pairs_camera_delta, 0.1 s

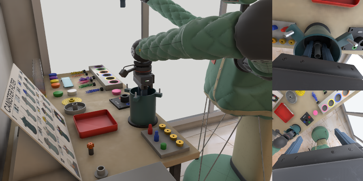R -63 -414 1104, 1 93 37, -2 -36 93, 110. L 26 43 945, 1 93 37, -28 -35 89, 31. Base. Camera 481, -1 -93 -37

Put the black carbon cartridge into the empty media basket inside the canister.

R: position x=+0 y=+0 z=+0 | L: position x=+1 y=+3 z=+2 grip=-5
